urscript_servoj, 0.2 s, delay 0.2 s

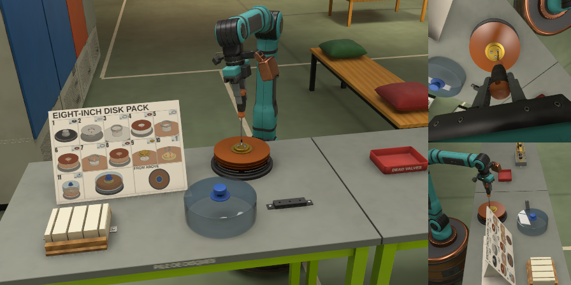R joints 9 -8 93 10 94 -79, 570 -40 251, 5 17 -98, -94 33 0, 32. Base. Camera 1937 138 814, -87 -18 -47, -18 98 -3
servoj([0.1534, -0.1431, 1.6164, 0.1735, 1.6361, -1.3744])
rq_move(181)
set_base([0.000, 0.000, 0.0000])

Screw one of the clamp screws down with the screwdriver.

servoj([0.0734, -0.1260, 1.5937, -0.0121, 1.6806, -1.3094])
rq_move(194)
